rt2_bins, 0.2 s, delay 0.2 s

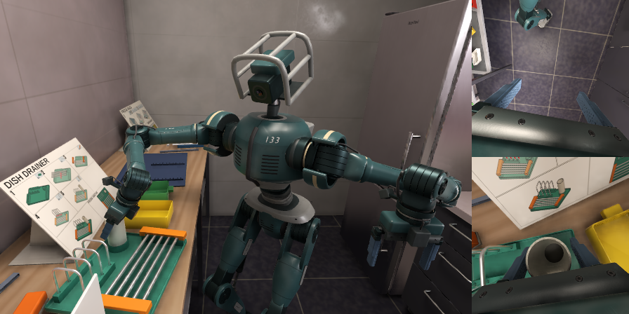R 494 -288 81, 25 -43 -87, -86 -50 0, 75. L 197 460 172, 0 0 -100, -57 82 0, 110. Base. Camera 818 452 604, -74 -57 -35, -62 79 3

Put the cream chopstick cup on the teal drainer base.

0 128 128 148 128 128 128 80 128 128 128 128 128 128 0 128 128 128
